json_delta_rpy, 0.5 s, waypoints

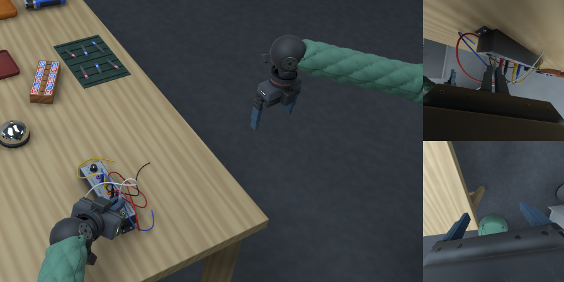R 836 -201 161, 0 0 -100, 0 -100 0, 110. L 860 255 70, 43 -80 -42, 88 48 0, 7. Camera 83 742 1214, 51 -50 -70, -60 -79 12

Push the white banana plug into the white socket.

{"right": {"position": {"x": 0.0, "y": -0.7, "z": -0.6}}, "left": {"position": {"x": 0.0, "y": -0.1, "z": -8.0}, "rotation": {"roll": 0.5, "pitch": 0.1, "yaw": 0.0}, "grip": 0.00}}
